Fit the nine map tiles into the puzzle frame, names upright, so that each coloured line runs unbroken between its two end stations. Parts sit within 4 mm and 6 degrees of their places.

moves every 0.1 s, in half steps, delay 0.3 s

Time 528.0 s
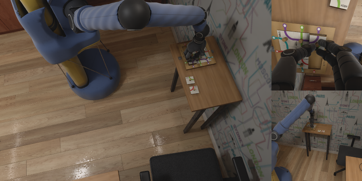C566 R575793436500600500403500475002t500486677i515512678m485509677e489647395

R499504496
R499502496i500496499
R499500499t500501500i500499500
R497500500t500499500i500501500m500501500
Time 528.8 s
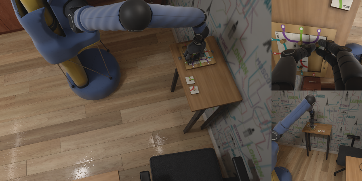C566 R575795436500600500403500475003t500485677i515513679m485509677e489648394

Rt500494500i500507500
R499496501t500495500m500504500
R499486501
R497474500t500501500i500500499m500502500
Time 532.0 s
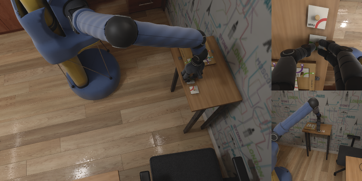C566 R570797403500600500402500479004t500486677i515514679m485512678e476652379

Rt500507498i500495498m500499499
R499496501t500506498
R497486500
R496472501
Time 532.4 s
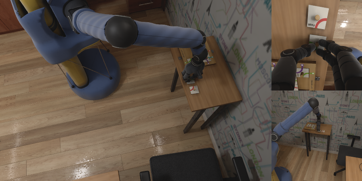C566 R570797403500600500402500479002t500486677i515513679m485509677e476652379

R497460506500506500500
R500456514500512500500
R502458528500528500500
R502462545500544500500
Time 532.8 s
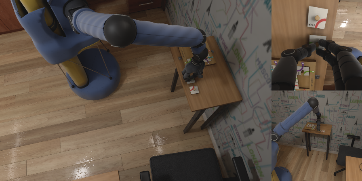C566 R570793403500600500402500481001t500487676i515513679m485509677e475650380

R503476564500562500500
R507490579500576500500t500505498i500494498
R508498584500584500500e541530505
R508496584501584499500e539526509
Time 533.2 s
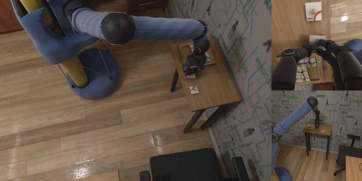C566 R571786412500600500401500511001t500487676i515513679m485509677e475649380

R505496584501584499500m500499500e544548494
R505496584503584500500e550574480
R505500578503580500500e550564491
R507506568501570501500e545536512
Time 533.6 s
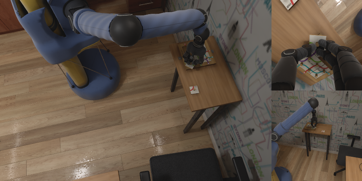C566 R573786430500600499425501566001t500487676i515513679m485508677e482655381

R504512560500558500500
R502520542500540500500
R500520523501524499500
R497512508
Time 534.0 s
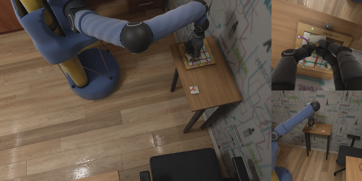C566 R575788444500600499468501595001t500488676i515513679m485508677e492663382

hold
hold
R499496501
R499496501
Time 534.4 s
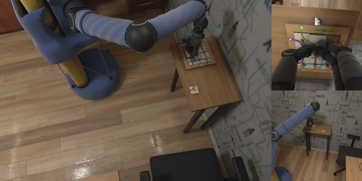C566 R575791447500600500479500598001t500488676i515513679m485508677e494665383

R499498501
R497500500
R496504501
R496506501
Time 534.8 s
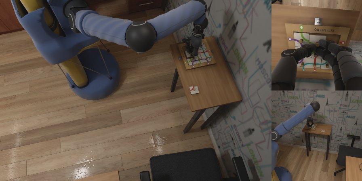C566 R575791447500600500478500598001t500488676i515513679m485508677e494665383

R499506501
R499504501
R497504500
R497504497
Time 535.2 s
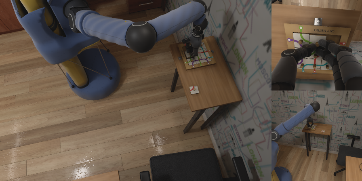C566 R575793447500600500478500598001t500488676i515513679m485508677e494666383

R499504496
R499504499
R499502499t500503499i500496499
R497500500t500501500i500499500
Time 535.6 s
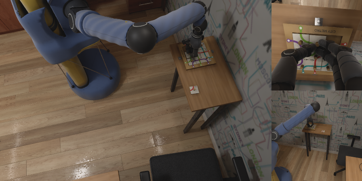C566 R575794447500600500478500598001t500488676i515513679m485508677e495667383

R497498500t500499500i500501500m500501500
Rt500497500i500503500m500503500
Rt500496500i500504500m500505500
Rt500494500i500506500m500508501
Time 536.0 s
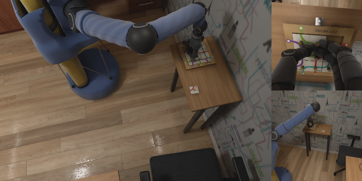C566 R575795447500600500478500598002t500487677i515514679m485508677e495667382

Ri500506500m500508501
hold
R499494501i500503499
R499482501m500502500
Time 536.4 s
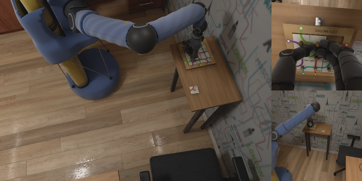C566 R575795447500600500478500598014t500481677i515519678m485515678e495667382

R497468500i500499500
R497460494i500498500
R496464482
R498478463i500498500
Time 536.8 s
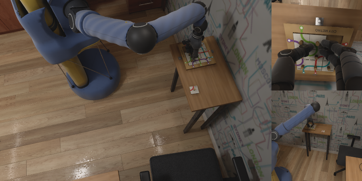C566 R575792447500600500478500598017t500480677i515521678m485518678e494666382

R501492443
R502498421
R501498405
R499496395
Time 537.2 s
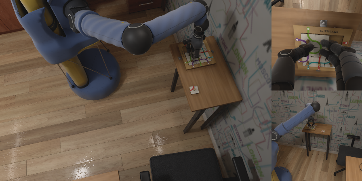C566 R575788439500600500478500598016t500480677i515519678m485519678e489666378

R501496391499502501500
R501496391e471490484
R502498393e473476495
R502494395e475486491
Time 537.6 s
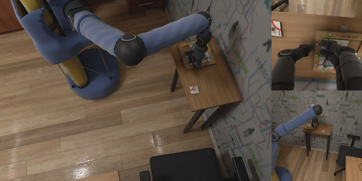C566 R576788418500600501479499598016t500480677i515519678m485519678e481671368

R501496402
R500496417
R499500435
R498512458
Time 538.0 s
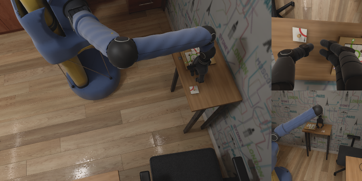C566 R577788395500600501479499598016t500480677i515519678m485519678e475668366

R499516476
R499510490
hold
hold
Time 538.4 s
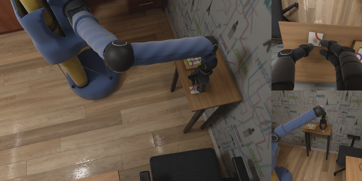C566 R577791385499600500479499598016t500480677i515519678m485519678e473670364

hold
hold
R496504501
R494512500
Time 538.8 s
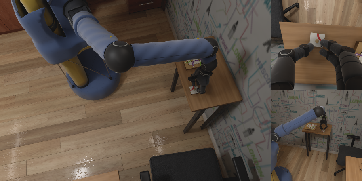C566 R577791384500600500479500598016t500480677i515519678m485519678e473670364

R494518500
R497518500t500504500i500496500m500496500
R499514501t500505500i500495500m500495500
R499510501t500505500
R499506501t500505500i500495500m500495500
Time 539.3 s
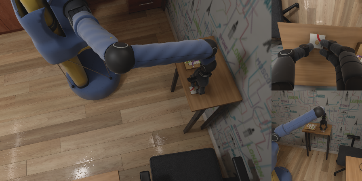C566 R576794384500600500479500598016t500480677i515519678m485519678e474672363

R496502501t500505500i500495500m500495500
Rt500500499i500501500m500495500
Rt500499500i500501500m500495500
Rt500504499i500497499m500499500
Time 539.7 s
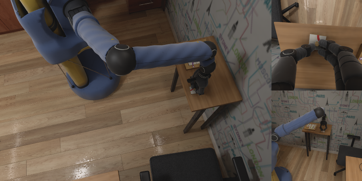C566 R577797384500600500479500598005t500486677i515514678m485513678e475673362

R499498501t500507498i500493498m500498498
R499496501
R497486500m500499499
R497472500
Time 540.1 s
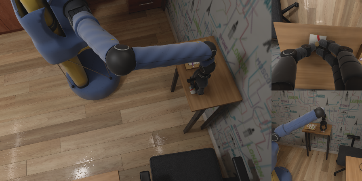C566 R576797384500600500479500598002t500487677i515514679m485509678e475673362

R497460506500504500500
R495456515500510500500
R495458532500518500500
R493462551500530500500
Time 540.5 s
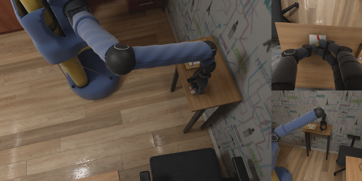C566 R576794384500600500479500598000t500488677i515514679m485507677e474671363

R493476573500544500500e515500510
R490488590500556500500e522482526
R489496604500562500500e529486527
R488496609500566500500e534504520
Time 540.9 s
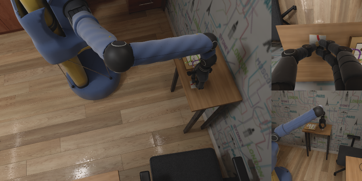C566 R576786393500600500497500600000t500488677i515514679m485507677e474669364

R489498610503568500500e536518515
R489496610503568500500
R488494611503568500500
R488496611501566499500
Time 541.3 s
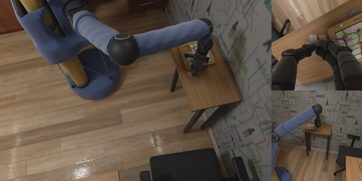C566 R574786414500600499542501591000t500488677i515514679m485507677e480667370

R488496609501564499500
R489498602503562500500
R490504587503554500500
R493512571503544500500
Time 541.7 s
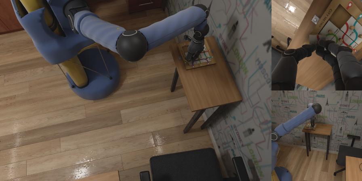C566 R572786438500600499580501560000t500488676i515514679m485507677e489666377

R493520551504532499500
R495522532504520499500
R497514514
R498502504500502500500
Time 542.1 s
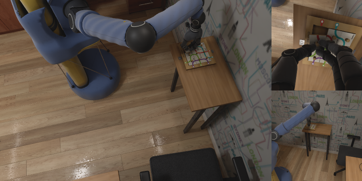C566 R571788455499600499596501528000t500488676i515514679m485507677e496666384

hold
hold
R497500500501502499500
R496504498501504499500
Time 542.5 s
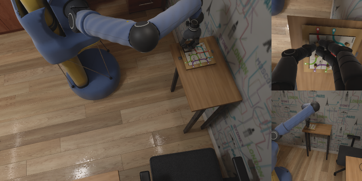C566 R570791458499600500598501522000t500488676i515514679m485507677e497667385

R496504498
R497504500
R499504501
R499506501
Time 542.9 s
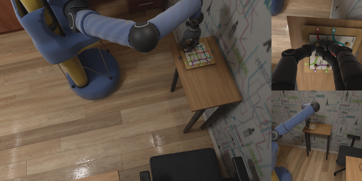C566 R570792457500600500598500520000t500488676i515514679m485507677e497668384

R499504501
R497504500
R497502500
R496502501t500503499i500494498
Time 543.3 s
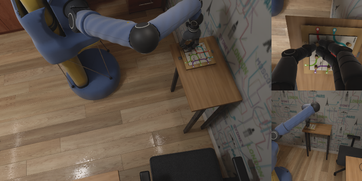C566 R570794457500600500598500520000t500488676i515514679m485507677e498669384

R497502503t500501500i500498500
Rt500499500i500501500m500501500
Rt500498500i500502500m500503500
Rt500497499i500504499m500504500
